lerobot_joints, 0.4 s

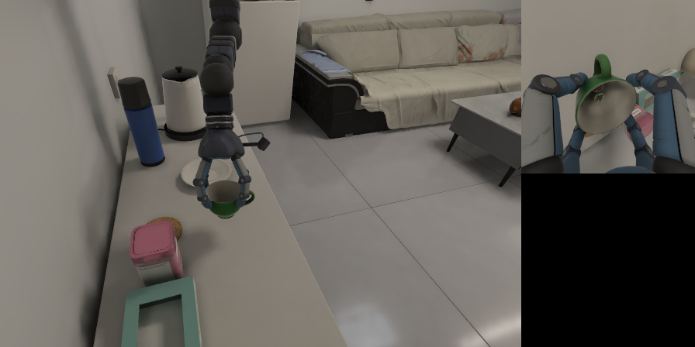R joints 69 7 84 -6 -60 44, 190 -428 105, 23 -45 -86, -33 -87 36, 79, tips 0 -50 146, 47 -1 146, 0 44 146, -48 -1 146. Torso joints 557. Base. Camera 427 -814 522, -29 73 -61, 93 37 1
{"j1.pos": 68.8, "j2.pos": 7.0, "j3.pos": 83.8, "j4.pos": -6.4, "j5.pos": -60.4, "j6.pos": 44.3, "grip.pos": 52, "thumb_x.pos": 0.0, "thumb_y.pos": -50.3, "thumb_z.pos": 146.5, "index_x.pos": 46.8, "index_y.pos": -1.0, "index_z.pos": 146.1, "middle_x.pos": -0.3, "middle_y.pos": 44.4, "middle_z.pos": 146.0, "ring_x.pos": -48.1, "ring_y.pos": -0.7, "ring_z.pos": 146.4, "t1.pos": 557.4, "forward.pos": 0.0, "left.pos": 0.0, "turn_left.pos": 0.0}

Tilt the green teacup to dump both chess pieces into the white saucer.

{"j1.pos": 69.2, "j2.pos": 5.7, "j3.pos": 85.4, "j4.pos": -6.5, "j5.pos": -60.6, "j6.pos": 41.3, "grip.pos": 43, "thumb_x.pos": 0.0, "thumb_y.pos": -34.0, "thumb_z.pos": 143.0, "index_x.pos": 25.9, "index_y.pos": -1.9, "index_z.pos": 141.2, "middle_x.pos": 0.7, "middle_y.pos": 27.1, "middle_z.pos": 142.0, "ring_x.pos": -24.1, "ring_y.pos": -5.7, "ring_z.pos": 140.4, "t1.pos": 557.4, "forward.pos": 0.2, "left.pos": 0.1, "turn_left.pos": 0.0}
